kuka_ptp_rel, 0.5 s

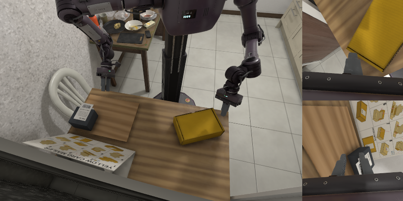R joints -59 93 -55 111 82 -19 11, 179 -500 160, 76 -23 -61, 46 -47 75, 30. L joints 10 28 -30 109 -55 -64 28, 473 95 165, 44 -15 -88, -83 -45 -34, 0. Torso joints 909. Base. Camera 804 -309 906, -55 6 -83, 18 98 -5

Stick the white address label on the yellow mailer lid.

R: PTP_REL {A1 12.27, A2 2.81, A3 -16.84, A4 -8.13, A5 -2.25, A6 -1.74, A7 -0.15}
L: PTP_REL {A1 -1.16, A2 -0.52, A3 2.78, A4 1.60, A5 -0.69, A6 -2.81, A7 2.39}
SET_torso({t1 -3.0})
